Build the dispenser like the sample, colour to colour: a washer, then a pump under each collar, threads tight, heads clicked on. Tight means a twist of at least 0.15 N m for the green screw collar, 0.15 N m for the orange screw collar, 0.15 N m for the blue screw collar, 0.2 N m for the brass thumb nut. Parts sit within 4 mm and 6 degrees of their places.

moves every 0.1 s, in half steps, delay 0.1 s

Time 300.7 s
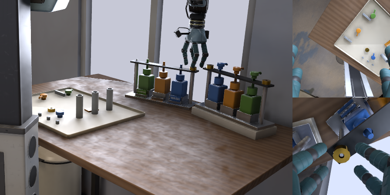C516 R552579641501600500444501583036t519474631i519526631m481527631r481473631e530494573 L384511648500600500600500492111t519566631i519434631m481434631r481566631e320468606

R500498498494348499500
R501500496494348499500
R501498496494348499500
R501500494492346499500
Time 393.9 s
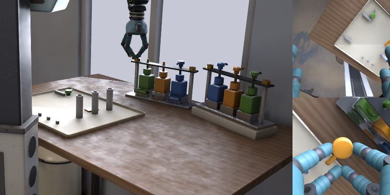C516 R501573645500600500598500521021t519483630i519521631m481505631r481495631e528495576 L384511648500600500600500492111t519566631i519434631m481434631r481566631e320468606

R634458521500508498500
R611474515500506500500
R577486510500504500500
R544496505
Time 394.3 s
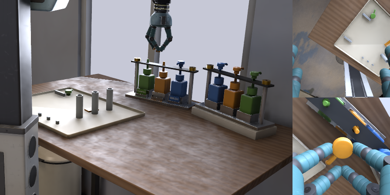C516 R523566649499600500599501516021t519483630i519521631m481505631r481495631e529494574 L384511648500600500600500492111t519566631i519434631m481434631r481566631e320468606

R518498501500502498500
hold
R498500498
hold
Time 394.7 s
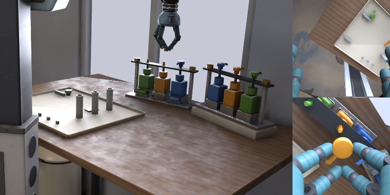C516 R526566649500600500599500516021t519483630i519521631m481505631r481495631e529494574 L384511648500600500600500492111t519566631i519434631m481434631r481566631e320468606

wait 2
R494500497
R492500499
hold
Rt500509497i500482493
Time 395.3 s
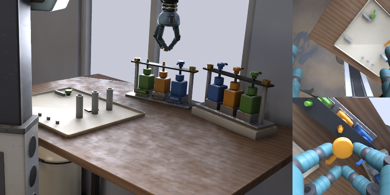C516 R525566650500600500599500516021t519483630i519521631m481505631r481495631e529494575 L384511648500600500600500492111t519566631i519434631m481434631r481566631e320468606

hold
hold
R495518503501496496500t500512496i500478491m500480489r500520489
R493534507499492494500t500520491i500467483m500469479r500531479
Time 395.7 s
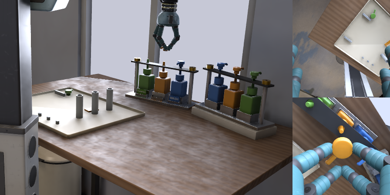C516 R525566650500600500599500516021t519483630i519520631m481505631r481495631e529494575 L384511648500600500600500492111t519566631i519434631m481434631r481566631e320468606

R493552507t500526487i500460475m500463471r500536471
R495556505r500536471
R498550500500498498500r500536471
R498540498
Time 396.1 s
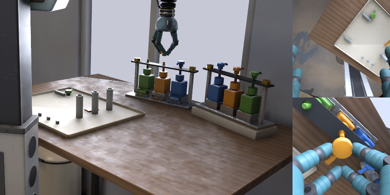C516 R524574651502600499598498519020t519483630i519519630m481505631r481495630e527497578 L384511648500600500600500492111t519566631i519434631m481434631r481566631e320468606

R499530496
R498526498
R498524498
R498526498
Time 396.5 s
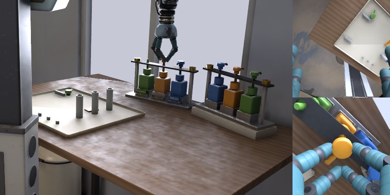C516 R524578651503600500598497519019t519483630i519519630m481505631r481495630e526499579 L384510648500600500600500492111t519566631i519434631m481434631r481566631e320468606

R498530498
R498536498
Rt500525487i500461477
hold
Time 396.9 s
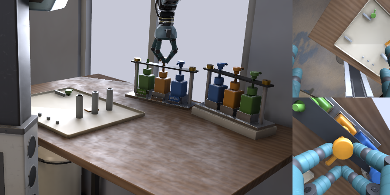C516 R524580651503600501598497519019t519484629i519520630m481505631r481495630e526500579 L383510647500600500600500492111t519566631i519434631m481434631r481566631e320468606

R500512498
R501502496
R501500496
hold
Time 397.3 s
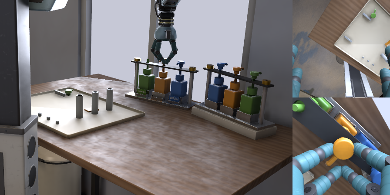C516 R524580651503600501598497519019t519485629i519521630m481505631r481495630e526499579 L383511648500600500600500492111t519566631i519434631m481434631r481566631e320468606

hold
R499502496
hold
hold
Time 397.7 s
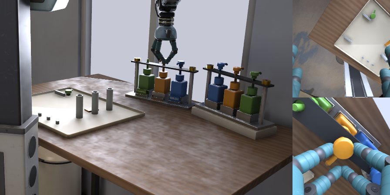C516 R524580651503600500598497519019t519485629i519521630m481505631r481495630e526499579 L383511648500600500600500492111t519566631i519434631m481434631r481566631e320468606

R498496498
R498490498
hold
R498492498
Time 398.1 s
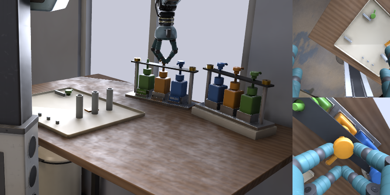C516 R524579651503600500598497519019t519485629i519521630m481505631r481495630e526499579 L384511648500600500600500492111t519566631i519434631m481434631r481566631e320468606

hold
hold
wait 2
R498506498
R498512498
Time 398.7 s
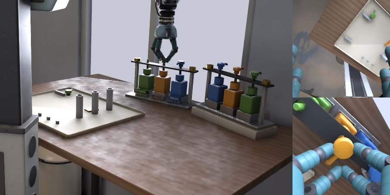C516 R524578651503600499598497519019t519485629i519521630m481505631r481495630e526499579 L384511648500600500600500492111t519566631i519434631m481434631r481566631e320468606

R498514498
hold
hold
hold
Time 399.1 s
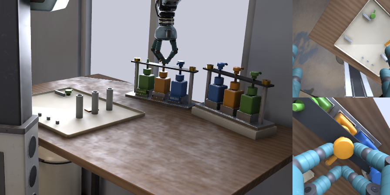C516 R524580651503600500598497519019t519485629i519521630m481505631r481495630e526499579 L383510648500600500600500492111t519566631i519434631m481434631r481566631e320468606

hold
Rt500519492i500468485m500471480r500529480
Rt500507498i500488497m500489495r500511495
Rt500499500i500501500m500501500r500499500
Rt500497500i500503500m500503500r500497500
Rt500496500i500505500m500505500r500495500
Rt500487501i500512500m500519500r500481500
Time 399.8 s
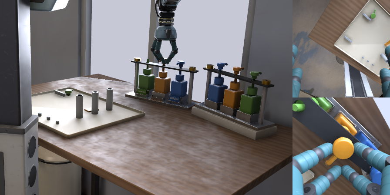C516 R524580651503600500598497519025t519482630i519524630m481508631r481492631e526500579 L383511648500600500600500492111t519566631i519434631m481434631r481566631e320468606

Rt500486501i500510500m500519500
Rt500492501i500504501r500485500
Rt500501501i500497501
Ri500495501
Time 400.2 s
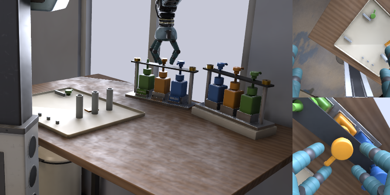C516 R524580651503600500598497519046t519469631i519532631m481525631r481475631e526499579 L384511648500600500600500492111t519566631i519434631m481434631r481566631e320468606

R496496497i500496500
R490476498500502500500
R478458499500506500500
R436456498500518502500e499474508
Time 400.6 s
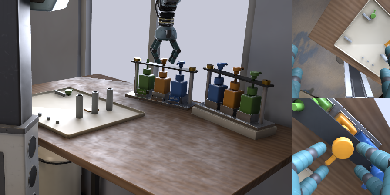C516 R524579651503600499598497519038t519473631i519528631m481527631r481473631e526498578 L384511648500600500600500492111t519566631i519434631m481434631r481566631e320468606

R391472497497532504500e489482520
R353496497497544504500
R334514498497548506500
R328528497495550505500
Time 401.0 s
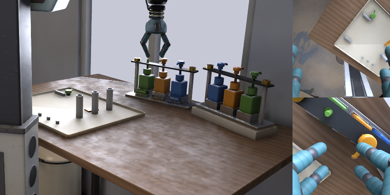C516 R507575651501600498600499502038t519473631i519528631m481527631r481473631e524497582 L384511648500600500600500492111t519566631i519434631m481434631r481566631e320468606

R328536497495550505500
R328544497495552505500
R330548498495552505500
R332552498495552505500
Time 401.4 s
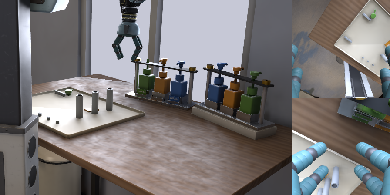C516 R480580651498600496597501475038t519473631i519528631m481527631r481473631e515501591 L384511648500600500600500492111t519566631i519434631m481434631r481566631e320468606

R335556496495550503500
R335560496495550503500e396538557
R337564497495548503500
R341570497493548503500
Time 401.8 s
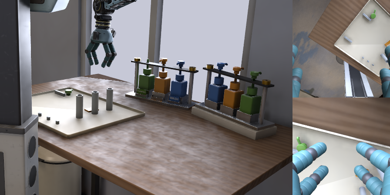C516 R454589651495600493586501449038t519473631i519528631m481527631r481473631e499507600 L383511648500600500600500492111t519566631i519434631m481434631r481566631e320468606

R351576497493544503500
R379576497495536503500
R413570497498526502500
R450550496500516502500
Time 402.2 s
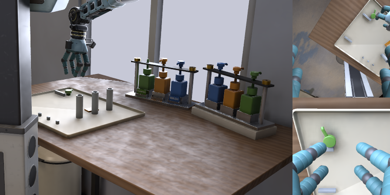C516 R431600651492599491572499431038t519473631i519528631m481527631r481473631e480515603 L383511648500600500600500492111t519566631i519434631m481434631r481566631e320468606

hold
hold
hold
hold
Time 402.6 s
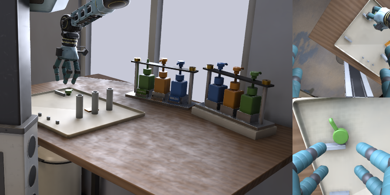C516 R427605650491599491569500427038t519473631i519528631m481527631r481473631e477518603 L383511648500600500600500492111t519566631i519434631m481434631r481566631e320468606

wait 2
R502500498
R504500499
hold
R504500499
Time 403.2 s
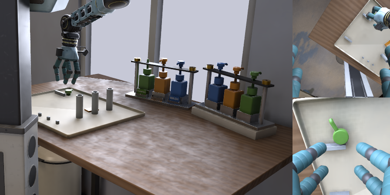C516 R427605651491599491569500427038t519473631i519528631m481527631r481473631e477518603 L383511648500600500600500492111t519566631i519434631m481434631r481566631e320468606

hold
hold
hold
R499520496500496500500
R497538493502492500500
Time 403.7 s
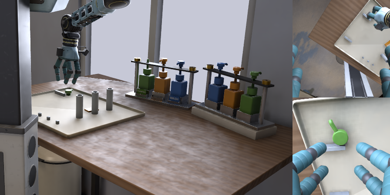C516 R427605651491599491569500428038t519473631i519528631m481527631r481473631e477518603 L383511648500600500600500492111t519566631i519434631m481434631r481566631e320468606

R495552493
R497554493
R497546493
R499536494500498498500
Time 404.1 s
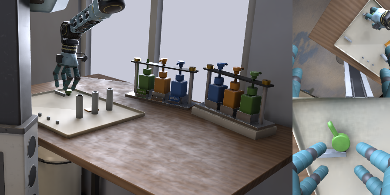C516 R426613650491599491571500430038t519473631i519528631m481527631r481473631e472522601 L383511648500600500600500492111t519566631i519434631m481434631r481566631e320468606

R499524496
hold
hold
hold
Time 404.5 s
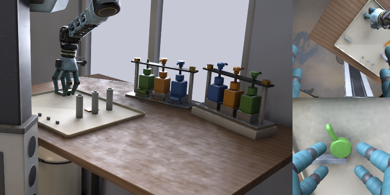C516 R426616650492599491572500430038t519473631i519528631m481527631r481473631e469524600 L383511648500600500600500492111t519566631i519434631m481434631r481566631e320468606

hold
Rt500506500i500495500m500495500r500505500
hold
Rt500506500i500495500m500495500r500505500
Rt500506500i500495500m500495500r500505500
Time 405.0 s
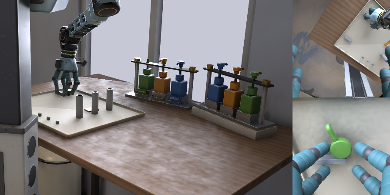C516 R426616650492599491572500430028t519479631i519523631m481523631r481477631e469524600 L383511648500600500600500492111t519566631i519434631m481434631r481566631e320468606

Rt500506500i500495500m500495500r500505500
Rt500506500i500495500m500495500r500505500
Rt500500499i500500499m500495500r500505500
Rm500495500r500505500
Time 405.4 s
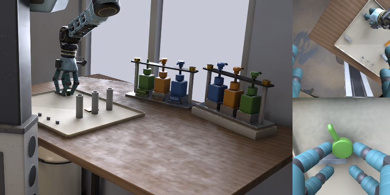C516 R426616650492599491572500430024t519482632i519522632m481517631r481483631e469524600 L383511648500600500600500492111t519566631i519434631m481434631r481566631e320468606

Ri500499499m500495500r500505500
Ri500499500m500495500r500505500
Rm500495500r500505500
Rm500495500r500505500
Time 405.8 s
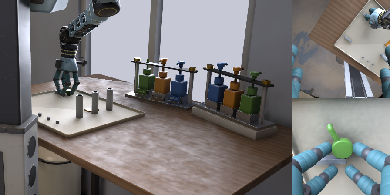C516 R426616650492599491572500430025t519481631i519523631m481512631r481488631e469524600 L383511648500600500600500492111t519566631i519434631m481434631r481566631e320468606

Rm500495500r500505500
Rm500495500r500505500
Ri500498499m500499499r500501499
Rt500505499i500491498m500494497r500506497
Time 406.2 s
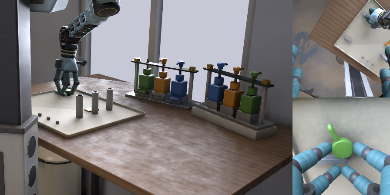C516 R426616650492599491572500430025t519481631i519523631m481507631r481493631e469524600 L383511648500600500600500492111t519566631i519434631m481434631r481566631e320468606

Rt500509497i500485495m500488494r500512494
Rt500511496i500483494m500486492r500515492
R505496497500504500500
R518476501500520498500m500486493
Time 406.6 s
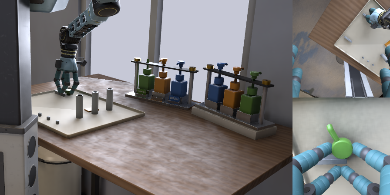C516 R426616650492599491572500430021t519483630i519520631m481506630r481494630e469524600 L383511648500600500600500492111t519566631i519434631m481434631r481566631e320468606

R540452504499542496500
R573428512498580489500
R604416518498614488500
R626410522499638484500
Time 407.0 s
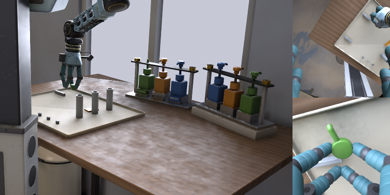C516 R435607652494600493543497410021t519483630i519520631m481506630r481495630e482517602 L383511648500600500600500492111t519566631i519434631m481434631r481566631e320469606

R636410523499650484500
R638414524500654486500
R638416524502656486500
R638420524504656488500
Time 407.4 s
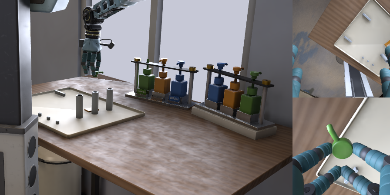C516 R456593656498600498463497407021t519483630i519520631m481506630r481495630e499508600 L383511648500600500600500492111t519566631i519434631m481434631r481566631e320469606

R638420526506654489500e567448474
R638422526507654491500
R636424525509654493500
R636426525511656494500
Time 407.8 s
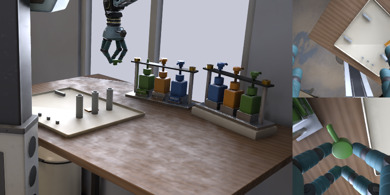C516 R478581661502600501406503466021t519483630i519520631m481506630r481495630e510501595 L383511648500600500600500492111t519566631i519434631m481434631r481566631e320468606

R636430525513654496500
R636434523515654496500
R632438523517650497500
R616452520514634498500
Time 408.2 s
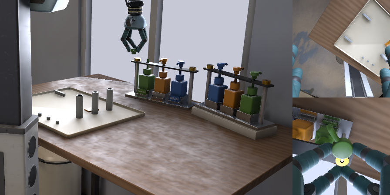C516 R500570665507600505412504548021t519483630i519520631m481506630r481495630e516496590 L384511648500600500600500492111t519566631i519434631m481434631r481566631e320468606

R595468517514608498500
R561486510508570499500
hold
R508500499502514500500
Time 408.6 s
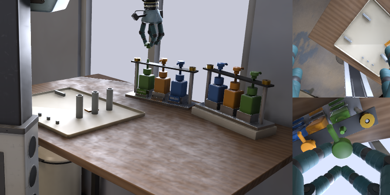C516 R513566668510599506444500583021t519483630i519520631m481506630r481495630e518495589 L384511648500600500600500492111t519566631i519434631m481434631r481566631e320468606

hold
hold
hold
R495516495504498499500t500517493i500474488m500477486r500523486
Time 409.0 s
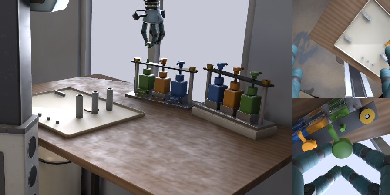C516 R513566668510599507446500584021t519483630i519520631m481506630r481495630e518495589 L384511648500600500600500492111t519566631i519434631m481434631r481566631e320468606

R493534495506496499500t500525487i500462478m500467475r500533475
R493552495t500526486i500461477m500466473r500534473
R495556495504498501500m500466473r500534473e493516505
R496550497t499525487i500460476
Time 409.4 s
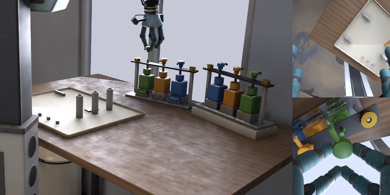C516 R512573667510599509445498583020t519484629i519520631m481505630r481495630e518498589 L384511648500600500600500492111t519566631i519434631m481434631r481566631e320468606

R498538498
R498528498
R498524498
R499524496
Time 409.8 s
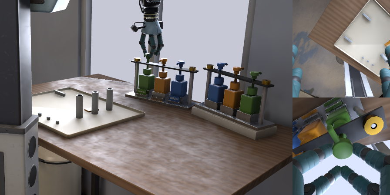C516 R512578667510599509445497583020t518484629i519520631m481505630r481495630e517499590 L384511648500600500600500492111t519566631i519434631m481434631r481566631e320468606

R498524498
R500528498
R500530498
R500530498
